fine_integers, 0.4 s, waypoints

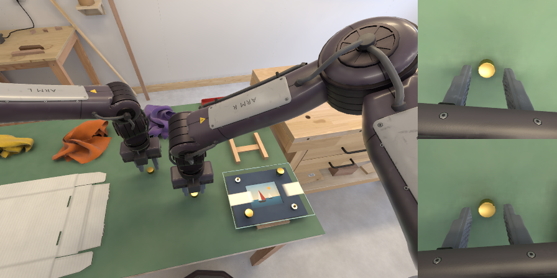R 400 60 31, 0 0 -100, 21 -98 0, 40. L 479 220 33, 0 0 -100, 22 -98 0, 40. Base. Head 2 50. Camera 133 5 604, 64 2 -77, 4 -100 0
39952,5962,3123,-31228,-3386,43,3980,47916,21970,3252,31206,3430,14,3969,0,0,0,362,8721

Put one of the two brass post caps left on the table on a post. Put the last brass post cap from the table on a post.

39966,5927,1569,-31217,-3395,31,3980,48001,21976,1672,31202,3442,34,3969,2,3,-3,357,8721
